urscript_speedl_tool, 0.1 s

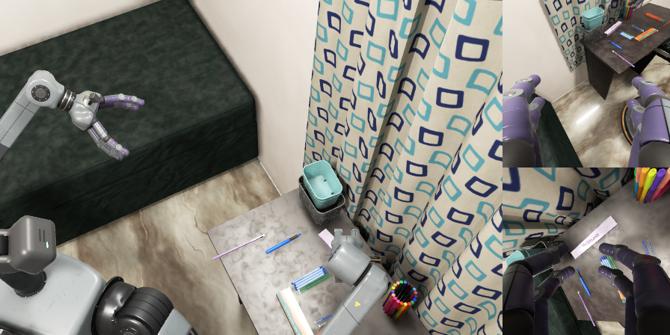R 220 1276 531, 16 88 44, -2 45 -89, 50, tips 22 -38 175, 22 31 175, -22 31 175, -22 -31 175. L -415 1152 896, 77 63 -6, -17 12 -98, 151, tips 22 88 176, 22 -88 176, -22 -88 176, -22 88 176. Camera 1450, -3 84 54, 100 4 0

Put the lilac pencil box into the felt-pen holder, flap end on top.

speedl(in_tool([0.010, -0.005, 0.087, -0.30, -0.02, 0.57]), a=5) # right
rq_move(150) # right
set_thumb([0.000, 0.000, 0.000]) # right
set_index([0.000, 0.000, 0.000]) # right
set_middle([0.000, 0.000, 0.000]) # right
set_ring([0.000, 0.000, 0.000]) # right
speedl(in_tool([0.000, 0.000, 0.000, 0.00, 0.00, 0.00]), a=5) # left
rq_move(0) # left
set_thumb([0.000, 0.000, 0.000]) # left
set_index([0.000, 0.000, 0.000]) # left
set_middle([0.000, 0.000, 0.000]) # left
set_ring([0.000, 0.000, 0.000]) # left
